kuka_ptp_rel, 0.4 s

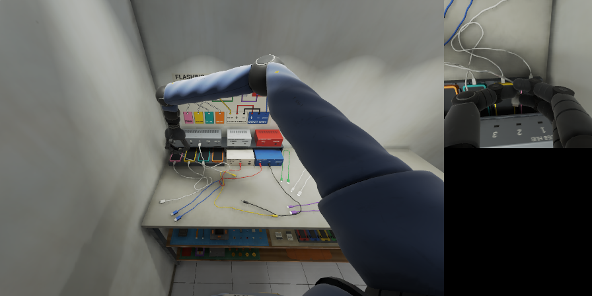R joints 100 4 -111 76 -69 14 88, 847 147 156, 2 7 -100, 25 97 7, 0, tips 0 -13 159, 15 1 159, -15 12 161. Torso joints 752. Base. Camera 142 -15 757, 75 -12 -65, -15 -99 0

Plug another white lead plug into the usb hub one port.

PTP_REL {A1 -1.91, A2 -6.87, A3 -2.60, A4 -13.49, A5 1.00, A6 3.79, A7 -6.17}
SET_torso({t1 1.9})
